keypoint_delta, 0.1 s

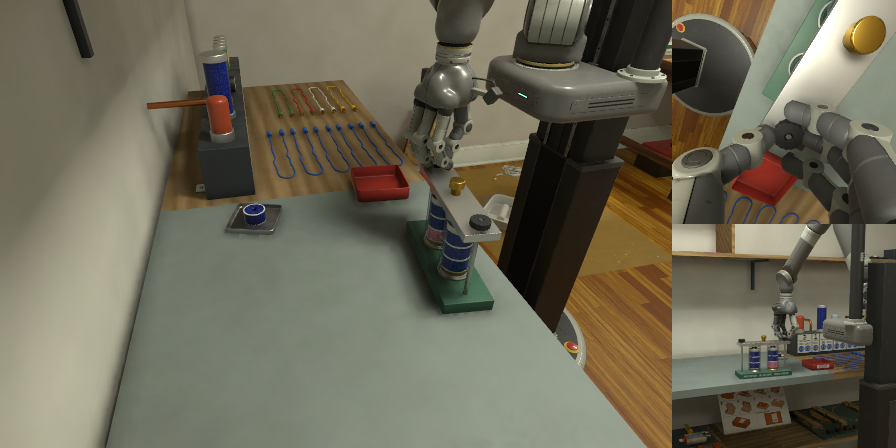R 199 359 770, 0 100 0, -82 0 -58, 25, tips 0 -20 175, 30 8 174, 0 28 179, -30 8 174. Base. Camera 548, -1 56 83, 100 1 0

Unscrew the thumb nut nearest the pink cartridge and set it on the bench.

R497500498479500500523500498t500519493i500500500m500481495r500500500 B500500500
